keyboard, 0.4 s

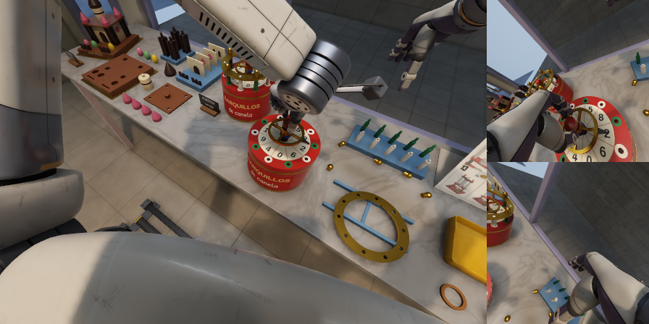R 341 239 397, 0 100 0, 26 0 97, 96, tips 15 -12 123, 21 106 124, 4 106 125, -13 107 122, -28 104 102. L 115 340 344, 1 100 6, -6 6 -100, 33, tips 15 -22 124, 24 -70 125, 6 -71 126, -10 -40 66, -21 -39 59. Camera 551, 0 84 55, 100 0 0

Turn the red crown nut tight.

L> a1 w1 q50 x8 index 0 7 0 middle 0 9 0
